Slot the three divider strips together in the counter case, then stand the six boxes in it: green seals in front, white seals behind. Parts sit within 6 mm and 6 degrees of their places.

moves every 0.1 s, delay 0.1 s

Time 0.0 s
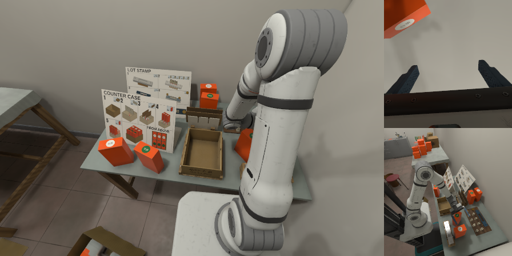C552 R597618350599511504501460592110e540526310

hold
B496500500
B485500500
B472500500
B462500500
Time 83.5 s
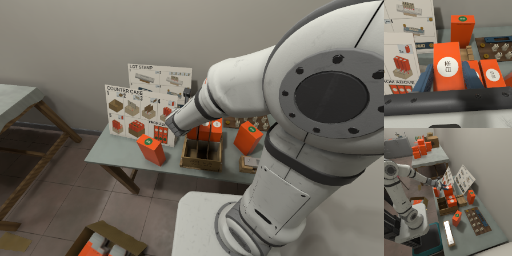C552 R499620367515559580599494486050e529515274

R500501499
R500503499
R500504501
R501504503
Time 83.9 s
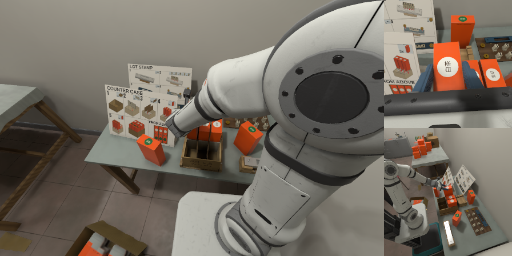C552 R499620367515558580599494486050e529515274

R501504503498499501500
R502504502
hold
R500501500
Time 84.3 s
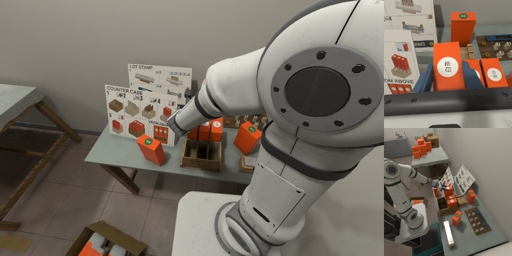C552 R499623368514560579599494487050e528515276

hold
hold
R501507505496500500500
R502516509493500501500
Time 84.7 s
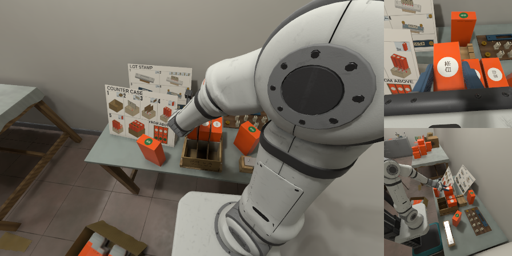C552 R500623368514560579599494487050e528515276

R503527509494501501500
R502532504497500500500
R501532499
R500526498500500500500
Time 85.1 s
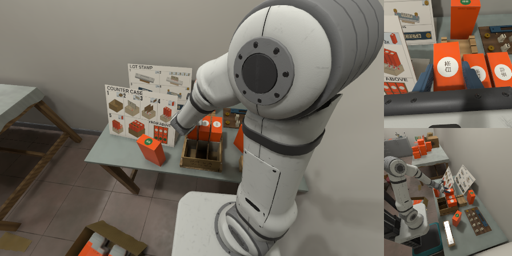C552 R500634371513566574599494487050e524518284

R500514498
hold
hold
hold
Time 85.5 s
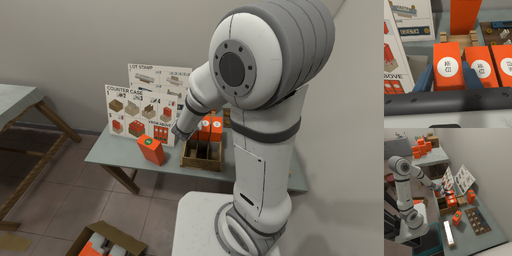C552 R500640371514566574599494487050e519520290

hold
R500501500
R500504500
R500506500
R500506500
R500505499
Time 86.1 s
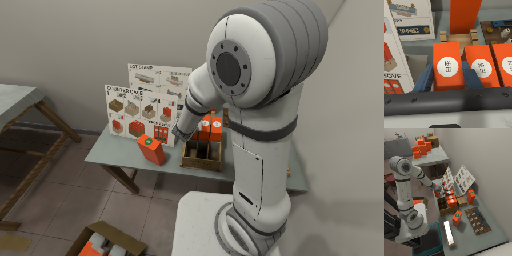C552 R501641371514566574599494487050e519521291

R501505499501500501500
R501505499
R501505499500500501500
R501503500
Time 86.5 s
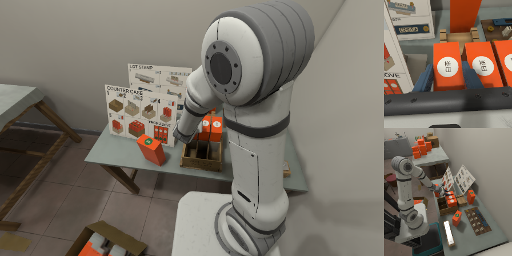C552 R501644371513565575599495487050e517522293

R500502500500500500510
R500502500500500500505
hold
hold
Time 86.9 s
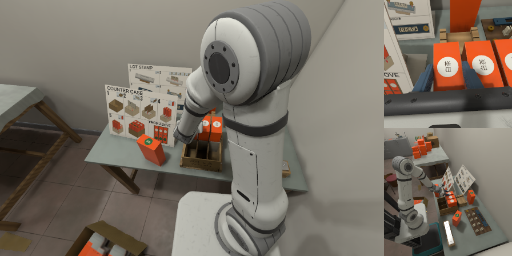C552 R501644371513565575599496487052e517522294

hold
hold
R500486502
R501473506500498500530
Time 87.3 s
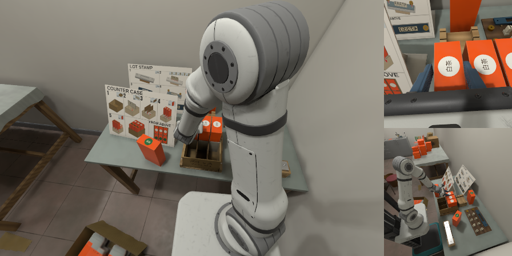C552 R501645371513565575599496487055e517522294

R502463515500493500500
R503464524499487500500
R503469531495484500500
R504476533492483499500
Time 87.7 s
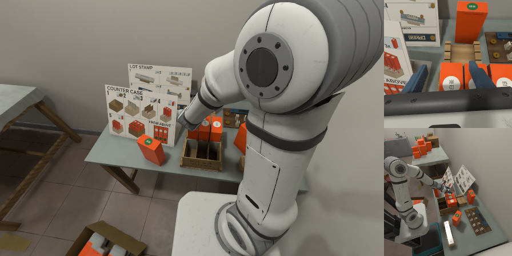C552 R502631378503566575600496499080e526518286

R504482533493482499500
R503486533494482500500
R503489530496482501500
R503489529499482501500
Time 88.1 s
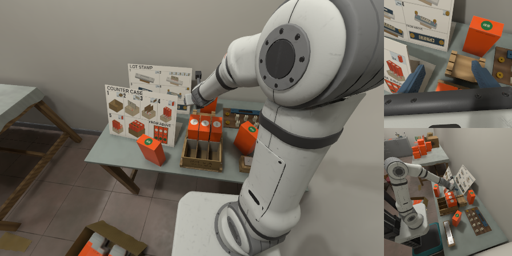C552 R503624391486574566597497524085e531517287

R504490528501481502500
R505491528503481503500
R508493528505481504500
R510495527507482503500
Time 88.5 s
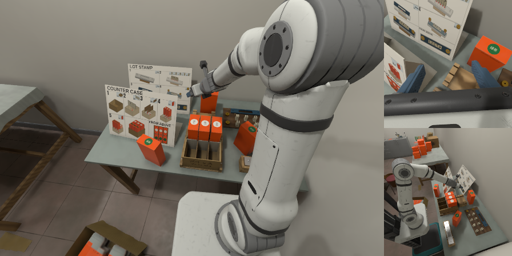C552 R504621403466572561587500549085e535519294

R514498526506482503500
R517500525504481502500
R521503524502481502500
R523506523501481501500
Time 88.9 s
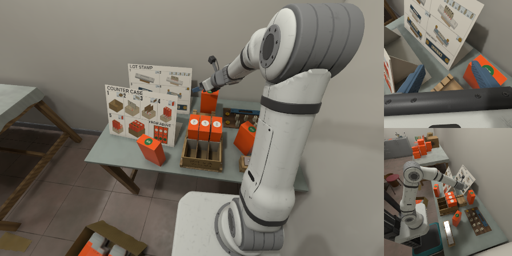C552 R510620414448566554571499570085e540524306

R524508521500480501500
R525509520500480501500
R526510519500481500500
R526511519500481500500
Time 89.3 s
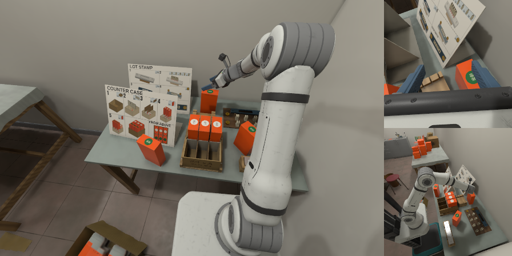C552 R520623422434565538549500587085e548533320

R525514520500481500500
R524518521500482501500
R516523519500487501500
R507526516500493500500
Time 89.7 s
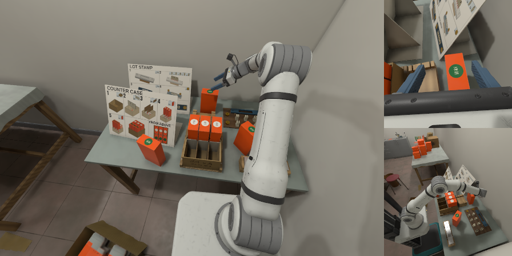C552 R530630431426564519525500597085e556548335

R500519510500498500500
R499508505
hold
hold
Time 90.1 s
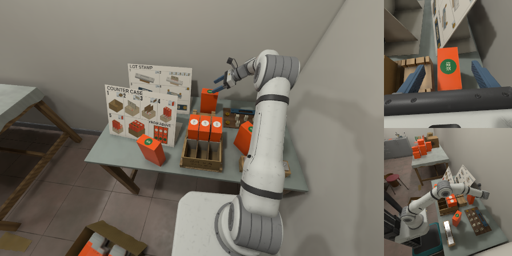C552 R530636434425564516521500598085e558558342

R493507501
R487516503
R484523503
R487525503500500500460
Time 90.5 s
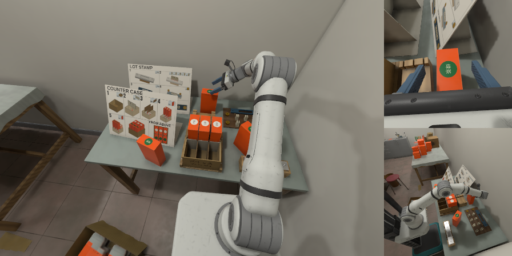C552 R527640435425564516521500598085e557559343

R492522502500500500460
R495517501500500500460
R498509500500501500460
R500503499500501500467
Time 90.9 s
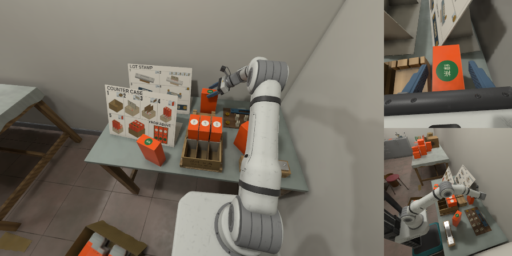C552 R524648436425564516522500598070e555563346

hold
hold
hold
hold
R500487500
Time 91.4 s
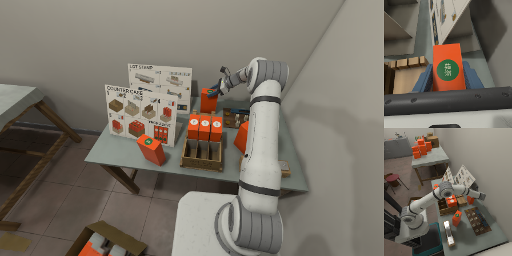C552 R524649436425564517522500597050e555563346

R500474500
R499457499502500500500
R498451498503502500500
R495452497503508500500
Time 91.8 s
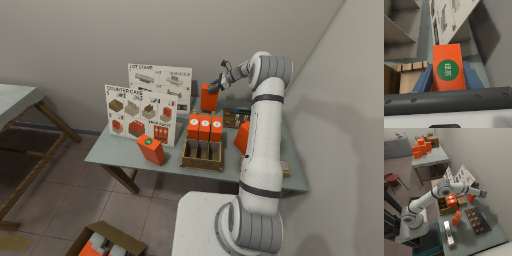C552 R524637436425564518523499597050e554559344

R491459495503515501500
R488467492503518502500
R487474491502519502500
R485479489500519502500
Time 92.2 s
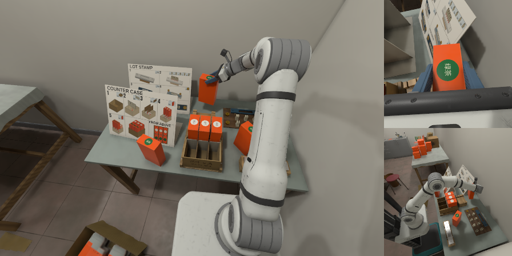C552 R520622434430562536542496591050e551544332

R483481487500519501500
R482481485500519501500
R481483484500519501500
R479485482500518501500
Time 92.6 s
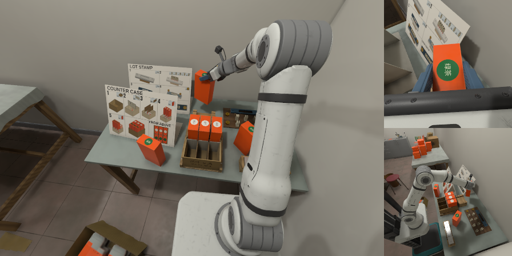C552 R513615428442561553565496576050e544532319

R478485481500518500500
R480485479500519500500
R482484477500519500500
R485485474500519501500
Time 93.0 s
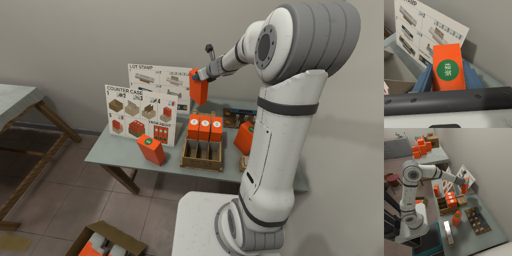C552 R505609420458561567583496555050e537523305

R487484472500519501500
R491485470500519501500
R493484470500519501500
R497485469499519501500
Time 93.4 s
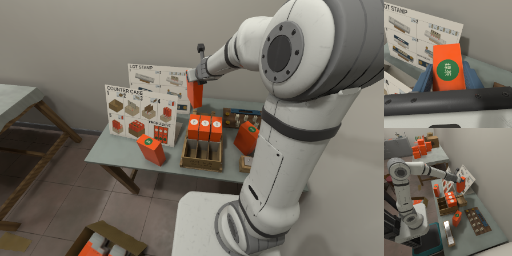C552 R501603409478562576595496531050e534518290

R498485468498519502500
R500486466498518502500
R501486466498518502500
R502487463498518502500
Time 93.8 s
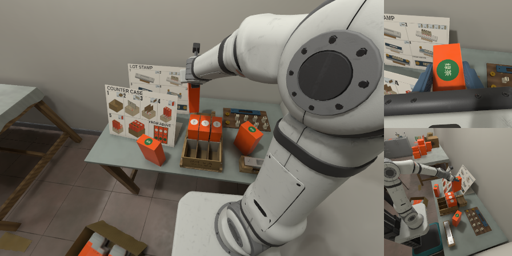C552 R501598395497563577600498505050e534515277

R501488461498516502500
R500495465498509501500
R499502473
R499504486
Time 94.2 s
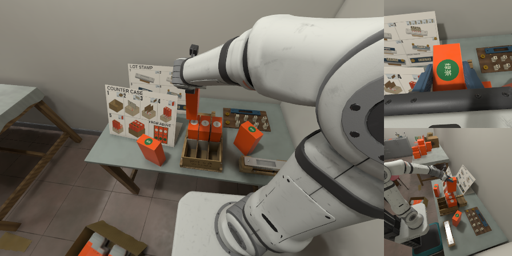C552 R501595381510566575599500486050e537514266

hold
hold
hold
hold
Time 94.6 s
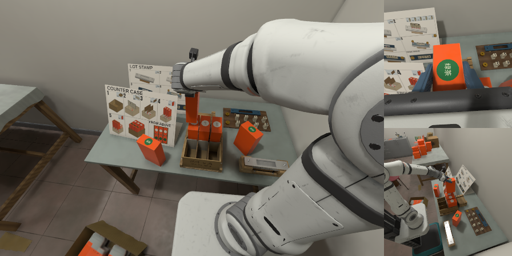C552 R501596378510566574599500487050e538514264

B494500500
B483500500
B472500500
B463500500
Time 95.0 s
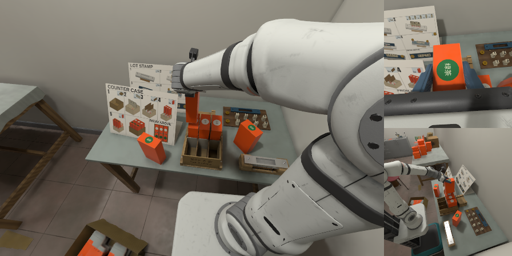C552 R501596378510566574599500487050e538514265

B455500500
B451500500
B451500500
B454500500
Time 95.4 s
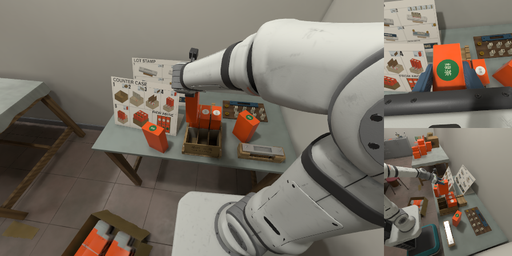C552 R501596378510566575599500487050e538514267

B460500500
B470500500
B482500500
hold
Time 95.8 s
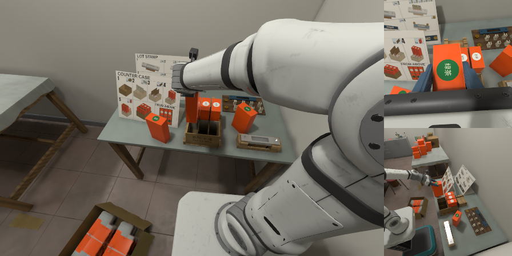C551 R501595378510566575599500487050e538514265

hold
hold
hold
hold
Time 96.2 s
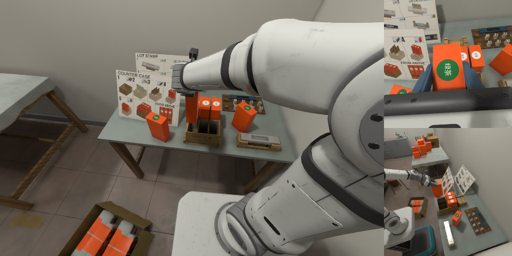C552 R501596378510566575599500487050e538514264

hold
R498513503501500499500
R496527507502500498500
R496542510502500497500
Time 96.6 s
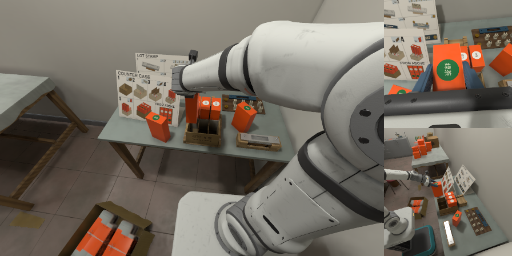C552 R500599379511565575599499487050e537514265

R498546510502500497500
R500542507
R501531506500499499500
R501516503500500499500
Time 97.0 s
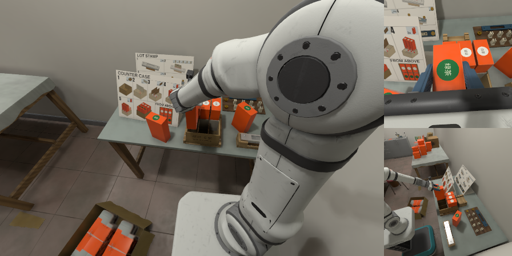C552 R500616383513563577599496487050e530516278

R501505500
hold
hold
hold
hold
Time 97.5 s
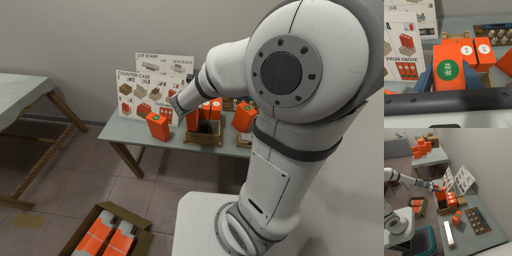C552 R500619383513563577599495487050e527516282

R500500500
R499503500
R498504501
R497504500
R498504498
